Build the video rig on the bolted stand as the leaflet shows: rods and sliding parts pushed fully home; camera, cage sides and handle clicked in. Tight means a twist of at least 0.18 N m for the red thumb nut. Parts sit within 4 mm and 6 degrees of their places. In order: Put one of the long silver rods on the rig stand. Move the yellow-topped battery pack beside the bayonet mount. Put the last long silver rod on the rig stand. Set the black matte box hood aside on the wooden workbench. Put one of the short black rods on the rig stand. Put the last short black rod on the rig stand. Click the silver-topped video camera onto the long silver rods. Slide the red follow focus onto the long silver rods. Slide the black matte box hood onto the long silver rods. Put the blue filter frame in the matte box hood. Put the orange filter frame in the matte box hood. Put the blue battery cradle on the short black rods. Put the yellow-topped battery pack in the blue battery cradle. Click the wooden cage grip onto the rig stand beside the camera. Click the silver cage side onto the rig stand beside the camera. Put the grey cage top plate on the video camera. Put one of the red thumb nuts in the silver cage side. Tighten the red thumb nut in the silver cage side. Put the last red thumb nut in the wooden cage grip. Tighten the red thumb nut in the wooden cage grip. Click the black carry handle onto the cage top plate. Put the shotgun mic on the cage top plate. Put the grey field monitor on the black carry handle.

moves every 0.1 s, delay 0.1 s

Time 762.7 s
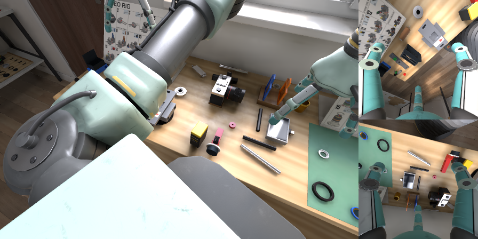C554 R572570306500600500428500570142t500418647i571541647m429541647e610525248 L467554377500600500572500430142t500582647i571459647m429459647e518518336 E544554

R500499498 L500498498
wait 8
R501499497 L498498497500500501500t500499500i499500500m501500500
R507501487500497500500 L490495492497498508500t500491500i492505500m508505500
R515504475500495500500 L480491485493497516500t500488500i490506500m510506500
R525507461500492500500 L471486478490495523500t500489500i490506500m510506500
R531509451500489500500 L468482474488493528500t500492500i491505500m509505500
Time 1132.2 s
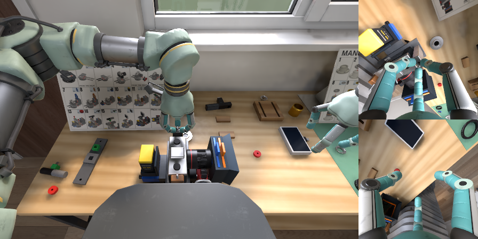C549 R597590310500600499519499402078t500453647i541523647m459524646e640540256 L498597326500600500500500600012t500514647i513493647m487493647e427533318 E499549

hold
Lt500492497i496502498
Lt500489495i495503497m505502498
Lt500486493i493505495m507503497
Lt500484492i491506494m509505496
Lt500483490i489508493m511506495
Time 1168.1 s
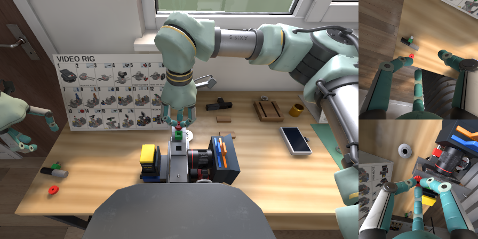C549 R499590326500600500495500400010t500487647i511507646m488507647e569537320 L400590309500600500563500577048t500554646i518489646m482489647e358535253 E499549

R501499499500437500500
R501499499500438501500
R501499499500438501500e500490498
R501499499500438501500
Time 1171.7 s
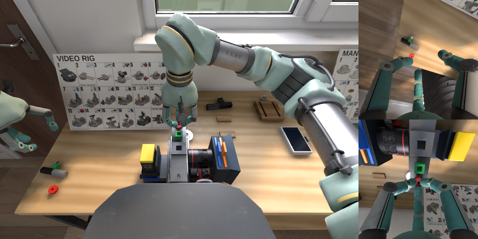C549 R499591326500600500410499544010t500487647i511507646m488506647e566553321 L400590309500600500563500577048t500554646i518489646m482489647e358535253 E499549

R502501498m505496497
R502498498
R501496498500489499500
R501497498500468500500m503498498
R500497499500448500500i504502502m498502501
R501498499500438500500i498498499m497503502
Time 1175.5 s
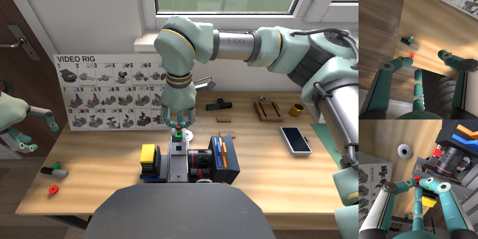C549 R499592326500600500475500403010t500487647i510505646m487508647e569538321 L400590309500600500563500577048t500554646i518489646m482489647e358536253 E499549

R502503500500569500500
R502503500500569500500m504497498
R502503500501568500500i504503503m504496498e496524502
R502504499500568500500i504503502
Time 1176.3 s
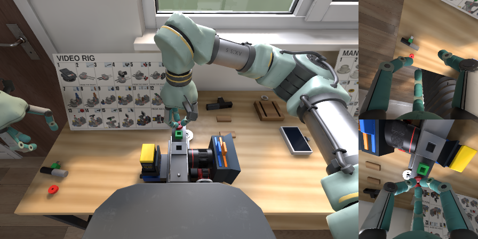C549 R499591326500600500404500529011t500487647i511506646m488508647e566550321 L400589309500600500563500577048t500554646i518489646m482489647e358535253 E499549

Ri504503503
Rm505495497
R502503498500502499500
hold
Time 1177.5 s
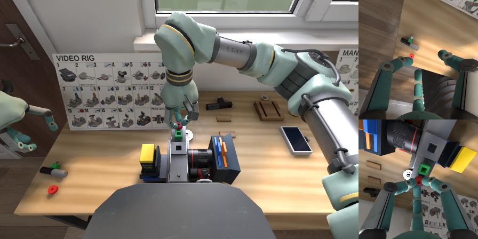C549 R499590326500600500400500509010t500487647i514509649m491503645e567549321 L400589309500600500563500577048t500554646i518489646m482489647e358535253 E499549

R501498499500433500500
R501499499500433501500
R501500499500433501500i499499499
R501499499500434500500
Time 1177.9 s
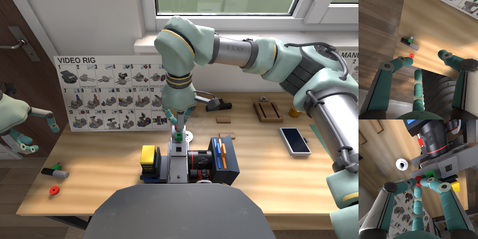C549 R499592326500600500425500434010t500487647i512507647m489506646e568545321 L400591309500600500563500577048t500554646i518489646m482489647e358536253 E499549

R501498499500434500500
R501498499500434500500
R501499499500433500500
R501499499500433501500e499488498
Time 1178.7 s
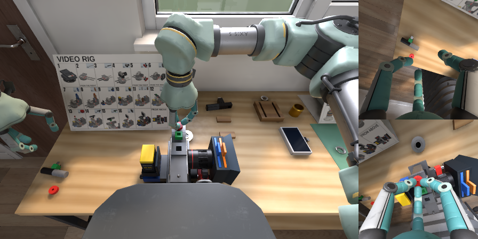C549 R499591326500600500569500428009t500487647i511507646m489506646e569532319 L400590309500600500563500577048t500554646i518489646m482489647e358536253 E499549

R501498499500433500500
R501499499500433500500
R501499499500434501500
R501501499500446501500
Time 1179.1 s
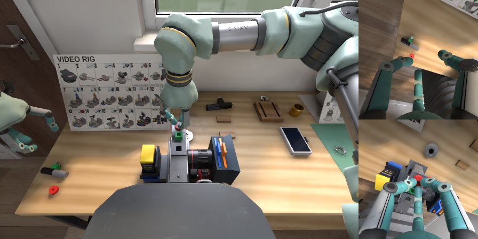C549 R499591326500600500600500500009t500487647i511507646m489506646e569527319 L400590309500600500563500577048t500554646i518489646m482489647e358536253 E499549

R502504499500467500500
R502506498500498500500
R501504499500530500500e500513503
R501504498500553500500
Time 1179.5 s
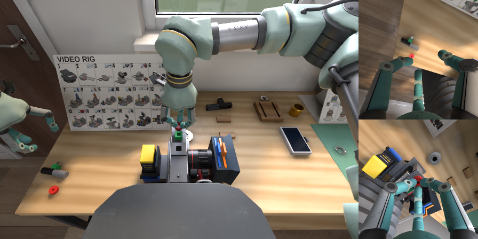C549 R499592326500600500595500532009t500487647i511506646m489506646e569525318 L400590309500600500563500577048t500554646i518489646m482489647e358536253 E499549

R501503499500564500500m499500501
R501503499500567500500
R501503499500568500500i501501501
R501503499500569500500
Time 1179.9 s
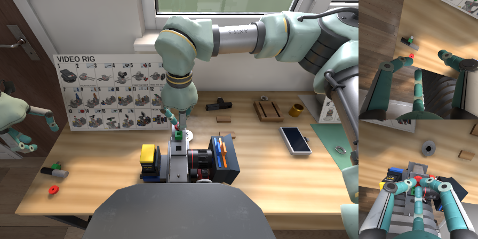C549 R499592326500600500592500460009t500487647i511506646m490507646e569529319 L400590309500600500563500577048t500554646i518489646m482489647e358536253 E499549

R501503499500569500500
R501503499500569500500i501501502m498500502e500520503
R502503499500568500500
R502503499500568500500i501502502
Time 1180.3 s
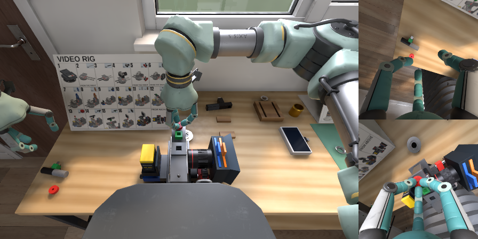C549 R499591326500600500534500406009t500487647i511506646m490507646e569534320 L400590309500600500563500577048t500554646i518489646m482489647e358535253 E499549

R502504500500568500500
R502504500500569499500m497499501
R502504500500569499500e495525503
R502504499500569499500i502502501e495525502
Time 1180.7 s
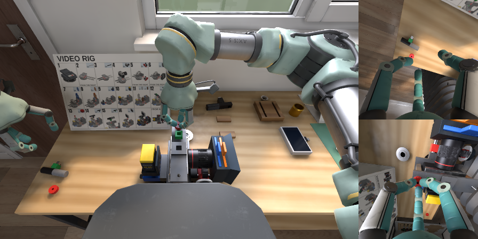C549 R499591326500600500455500411009t500487647i510506647m489508647e569539321 L400590309500600500563500577048t500554646i518489646m482489647e358535253 E499549

R502504499500568500500i503502501
R502504499500568500500m497498501
R502504499499568499500m497497501
R502504499499569499500i503502501
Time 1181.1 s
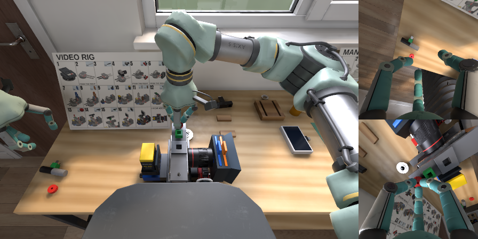C549 R499590326499600500404500471010t500487647i510507646m489508647e568545321 L400588309500600500563500577048t500554646i518489646m482489647e358535253 E499549

R502504499500569499500
R502504499500557499500
R502503499500535500500m496497501
Ri503501502
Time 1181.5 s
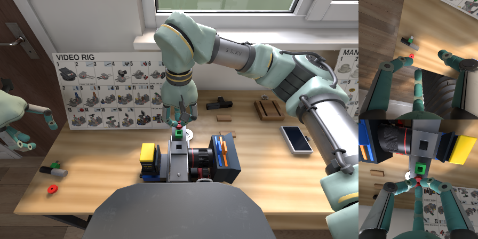C549 R499590326500600501410500543010t500487647i511507646m490507646e566551321 L400588309500600500563500577048t500554646i518489646m482489647e358535253 E499549

Rm496497501
hold
hold
R502500498499501499500
R502497498499497499500m497500502
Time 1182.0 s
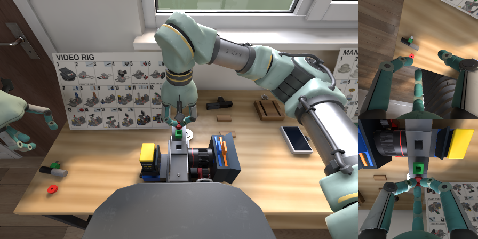C549 R499590326499600501413499549010t500487647i511507646m488505646e566552321 L400588309500600500563500577048t500554646i518489646m482489647e358535253 E499549

R502496499500478499500
R502497499500457500500
R501498499500441500500i499499500m501501500
R501498498500435501500i498499499m502502499
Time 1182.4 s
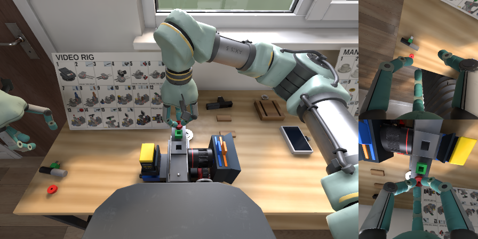C549 R499589326500600500404500528013t500487647i514508648m486505648e566549321 L400588309500600500563500577048t500554646i518489646m482489647e358535253 E499549

R501498499500434501500m503501499
R501499499500434500500m502501499
R501499499500433500500
R501499499500433500500e500487499
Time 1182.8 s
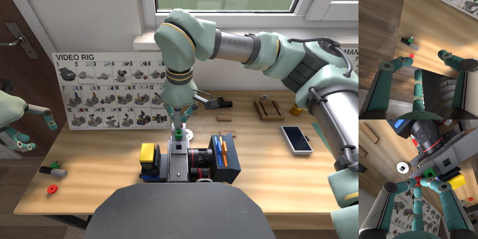C549 R499589326500600500413500451011t500487647i512507647m488506647e568542321 L400588309500600500563500577048t500554646i518489646m482489647e358535253 E499549

R501498499500433501500
R501498499500433501500
R501499499500433500500
R501499499500433500500
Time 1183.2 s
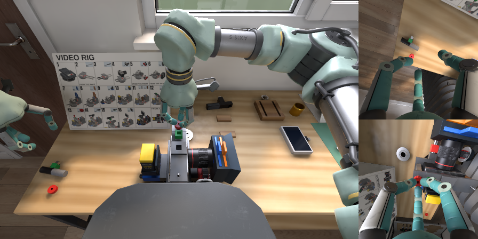C549 R499589326500600500476500403010t500487647i512507647m489507647e569537320 L400589309500600500563500577048t500554646i518489646m482489647e358535253 E499549

R501499499500434500500
R501499499500434501500
R502499499500433501500
R501498499500433501500
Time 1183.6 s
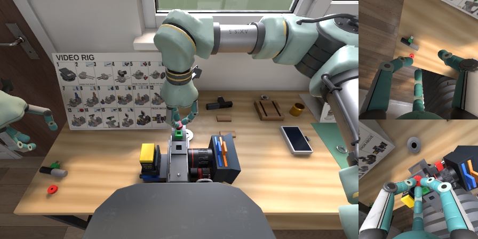C549 R499590326500600500553500415010t500487647i512507647m489507647e569531319 L400589309500600500563500577048t500554646i518489646m482489647e358535253 E499549

R501498499500433500500
R501498499500433500500
R501499499500433500500
R501500499500437501500
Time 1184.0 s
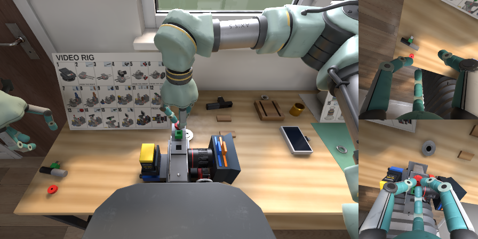C549 R499589326500600500598500481010t500487647i512507647m489507647e569526318 L400589309500600500563500577048t500554646i518489646m482489647e358535253 E499549

R501503499500456501500
R501506499500481501500
R501505499500515500500e499511503
R501504498500543500500e498516504
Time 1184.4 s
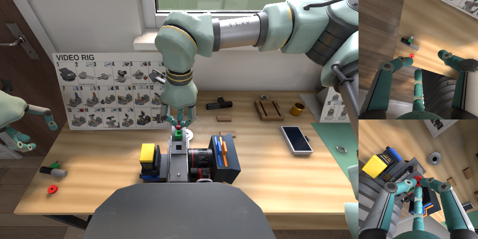C549 R499590326500600500593500537010t500487647i511507647m489506647e569524318 L400589309500600500563500577048t500554646i518489646m482489647e358535253 E499549

R501504498500560500500
R501504498500566500500
R501504498499568500500
R501504499499568500500i499501500m499499500
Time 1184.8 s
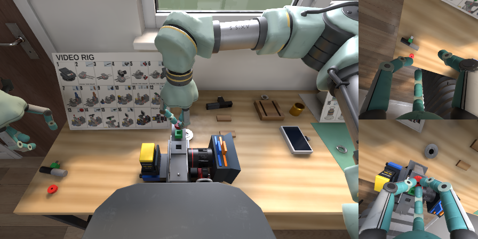C549 R499590326500600501598500480010t500487647i512506646m489507646e569527319 L400588309500600500563500577048t500554646i518489646m482489647e358535253 E499549

R501504499499569500500
R501504499500568500500
R501504499500568500500
R501503499500568500500m499498501
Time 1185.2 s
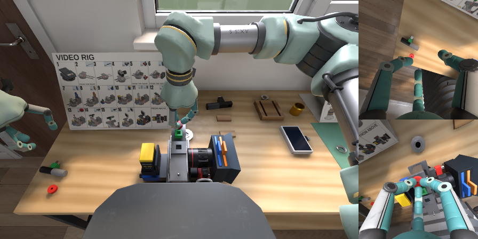C549 R499590326500600500553500415010t500487647i511506646m489507646e569532320 L400588309500600500563500577048t500554646i518489646m482489647e358535253 E499549

R501503499500569500500i500502501e499521503
R501503499500569499500
R502504500500569499500
R502504500500568499500
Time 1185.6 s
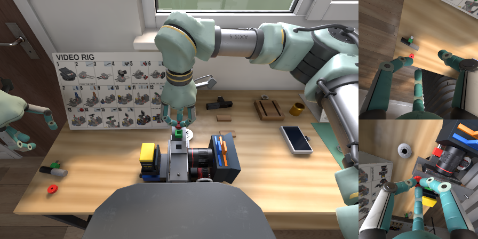C549 R499590326499600500475500403010t500487647i511506646m489507646e569537321 L400588309500600500563500577048t500554646i518489646m482489647e358535253 E499549

R502504500500568500500
R502504499500568500500m499497501e497524502
R502504499500569500500e495525502
R502504499499569499500e494524501
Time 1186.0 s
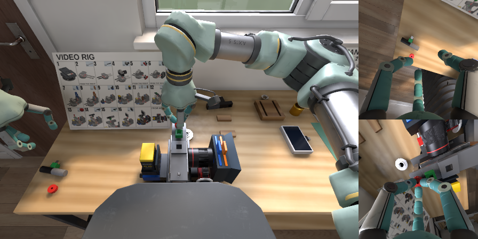C549 R499590326499600500413500451010t500487647i511507646m489508647e568543321 L400588309500600500563500577048t500554646i518489646m482489647e358535253 E499549

R503504499499569499500e492522501
R503504499499565499500i500501501
R503504498499546499500
Rm498497501
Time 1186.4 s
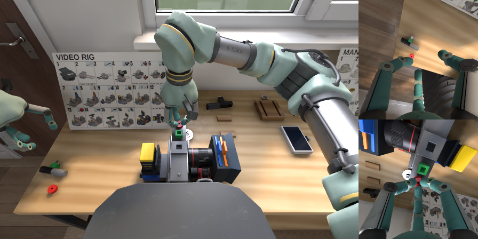C549 R499590326500600500404500529010t500487647i511507647m489507647e567550321 L400588309500600500563500577048t500554646i518489646m482489647e358535253 E499549

R502504499500509499500m498497500
hold
Rm497497500
R503503499
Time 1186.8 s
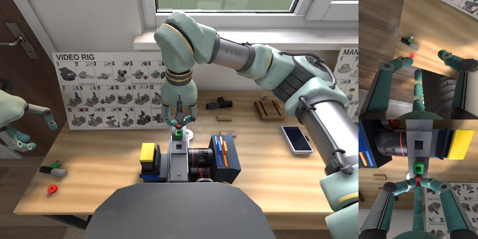C549 R499590326500600501412500548010t500487647i511507647m489506647e566551322 L400588309500600500563500577048t500554646i518489646m482489647e358535253 E499549

R503500499
R503497499499497500500i501500500m499500500
R502496499500478500500m500502500
R501497499500457500500i500499500m501503500
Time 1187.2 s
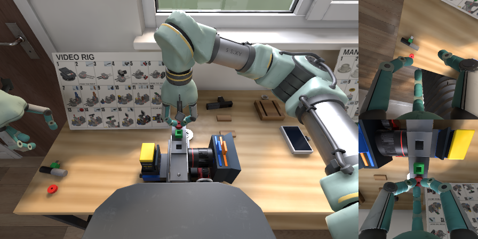C549 R499590326500600500412500547011t500487647i511508647m487504647e566551321 L400588309500600500563500577048t500554646i518489646m482489647e358535253 E499549

R501497498500441500500i500499500
R501498498500435500500m501501500
R501498499500434500500
R501499499500434501500
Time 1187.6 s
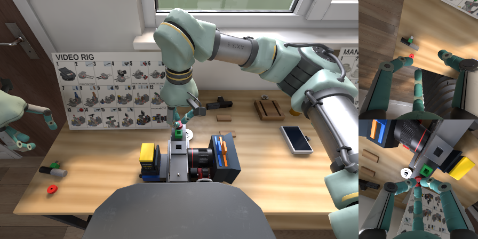C549 R499589326500600500401500489011t500487647i512507647m488506647e567545321 L400588309500600500563500577048t500554646i518489646m482489647e358535253 E499549

R501499499500434501500e501487499
R501499499500433501500
R501499499500433500500
R501499499500433500500
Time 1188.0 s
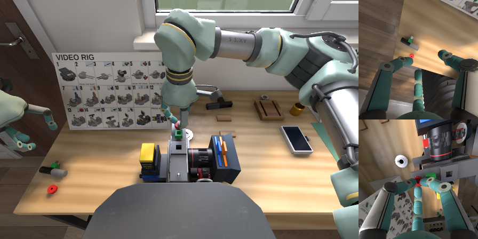C549 R499590326500600500439500420010t500487647i512507647m488506647e568540321 L400589309500600500563500577048t500554646i518489646m482489647e358535253 E499549

R501499499500433500500
R501498499500433501500
R501498499500433501500
R501498499500434501500
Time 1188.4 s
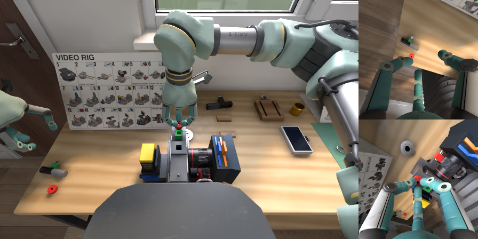C549 R499590326500600500517500401010t500487647i512507647m488506647e569534320 L400589309500600500563500577048t500554646i518489646m482489647e358535253 E499549

R501499499500434500500
R501499499500434500500
R501499499500433500500e499491498
R501499499500433501500
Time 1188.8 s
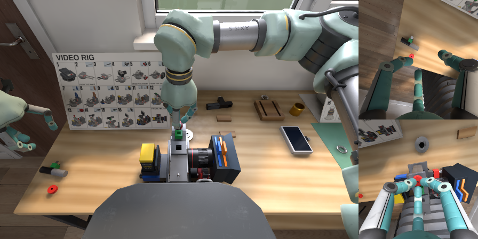C549 R499590326500600500583500444010t500487647i512507647m488506647e569528319 L400589309500600500563500577048t500554646i518489646m482489647e358535253 E499549

R501499499500433501500
R502499499500437501500
R501502499500455500500
R501506499500481500500
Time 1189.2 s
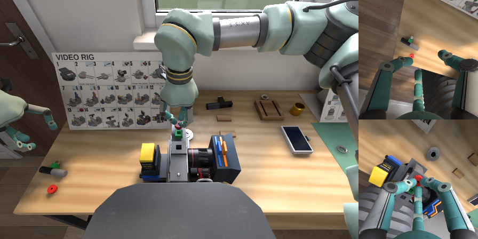C549 R499589326500600500598500520010t500487647i512507647m488506647e569525318 L400588309500600500563500577048t500554646i518489646m482489647e358535253 E499549

R501505499500515500500
R501504498500543500500
R501503498500560500500
R501503498500567500500
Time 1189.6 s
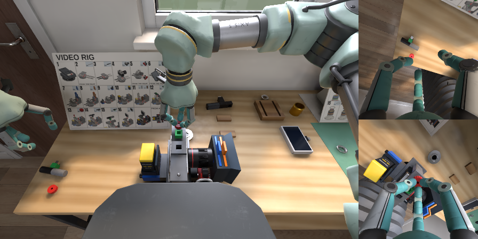C549 R499590326500600500598500519010t500487647i511506646m488507647e569525318 L400588309500600500563500577048t500554646i518489646m482489647e358535253 E499549

R501503498500568500500
R501503498500568500500m502500499e501519504
R501503499499568500500i502501501
R501503499499568500500i502501502
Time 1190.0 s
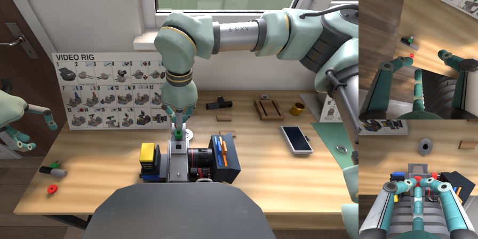C549 R499590326500600501582500443010t500487647i510506646m488507647e569529319 L400588309500600500563500577048t500554646i518489646m482489647e358535253 E499549

R501503499500568500500m502499499
R501503499500568500500m502498499
R501503499500569500500m503498499
R501503499500569500500i503502502e498522503
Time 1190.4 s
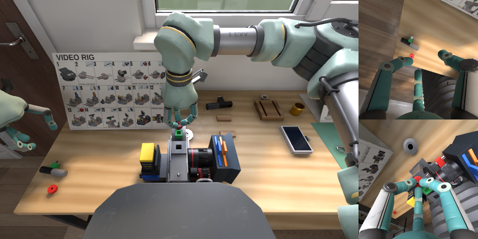C549 R499590326500600500516500401010t500487647i510506646m488508647e569534320 L400588309500600500563500577048t500554646i518489646m482489647e358535253 E499549

R501503500500569500500m503497499
R502503500500568500500m504497499
R502503500500568500500i504502503
R502503499500568500500m504497498
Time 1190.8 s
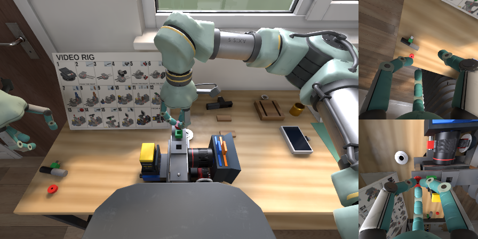C549 R499590326500600500439500421010t500487647i510506646m488508647e569540321 L400588309500600500563500577048t500554646i518489646m482489647e358535253 E499549

R502503499500568499500m503496498
R502503499500569499500i504502502m503495497e494524501 Le500501501
R502503499500569499500
R503503499500565500500m504495497
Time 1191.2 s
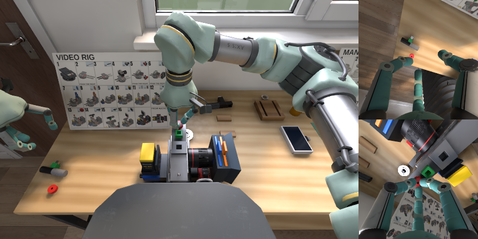C549 R499590326500600500401500489010t500487647i511506646m488508648e567546321 L400588309500600500563500577048t500554646i518489646m482489647e358535253 E499549

R503503498500546500500
Ri504503503m504495497
R502503498500509499500
hold
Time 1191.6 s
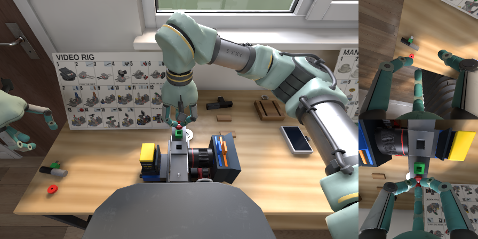C549 R499590326499600500411499546011t500487647i512507646m488507647e566552321 L400588309500600500563500577048t500554646i518489646m482489647e358535253 E499549

hold
R502500498
R502497498500497499500m505495497
R502496498500478500500m503498499
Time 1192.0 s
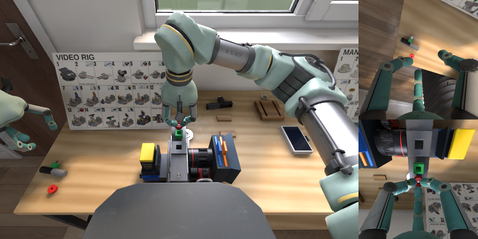C549 R499590326500600500412500548010t500487647i511507647m489506646e566552321 L400588309500600500563500577048t500554646i518489646m482489647e358535253 E499549

R501497498500457500500m498502501
R501498499500441500500i501500500m497503502
R501498499500435500500i498498498m497503502
R501499499500434500500i497498498
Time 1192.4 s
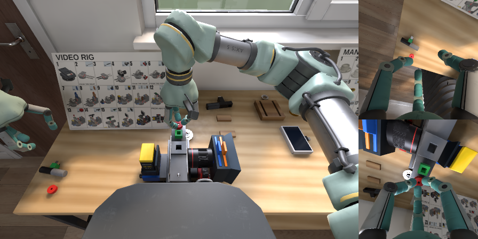C549 R499590326500600500400500509011t500487647i515509649m490505645e567547321 L400588309500600500563500577048t500554646i518489646m482489647e358535253 E499549

R501499499500434500500
R501499499500433500500e501486499
R501498499500433500500
R501498499499433500500
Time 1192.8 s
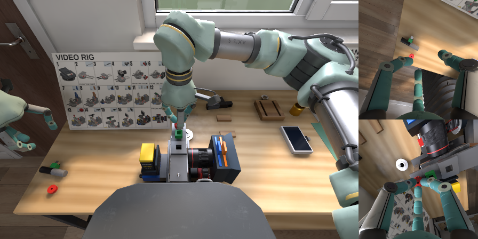C549 R499590326500600500425501434010t500487647i512507647m489506647e568541321 L400588309500600500563500577048t500554646i518489646m482489647e358535253 E499549

R501499499500433501500
R501499499500433501500
R501499499500434501500
R501498499500434500500
